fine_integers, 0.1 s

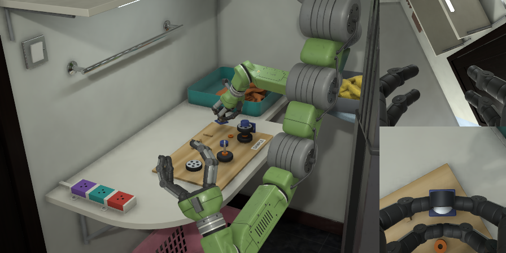R 387 -425 833, 36 -35 -86, -77 -63 -7, 17, tips 19 -17 131, 18 17 131, -18 5 131, -18 -5 130. L 409 450 1153, 43 -53 73, 89 11 -45, 61, tips 19 39 147, 18 -39 147, -18 -39 147, -18 39 147. Base. Camera 233 1407 1697, 14 -89 -44, -99 -14 -4
38700,-42536,83345,25944,-12614,7379,1722,1881,-1658,13101,1842,1664,13131,-1842,531,13087,-1842,-520,13043,40936,44985,115330,708,8336,-15145,6130,1881,3854,14661,1842,-3877,14666,-1842,-3884,14666,-1842,3897,14664,0,0,0

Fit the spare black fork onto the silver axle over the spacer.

38528,-41047,84802,23679,-16535,7514,230,1883,-557,12500,1842,-35,12181,-1842,-969,12087,-1842,981,12093,40909,45028,115320,707,8331,-15147,6183,1880,3871,14662,1842,-3863,14672,-1842,-3939,14671,-1842,3949,14663,-7,7,-1
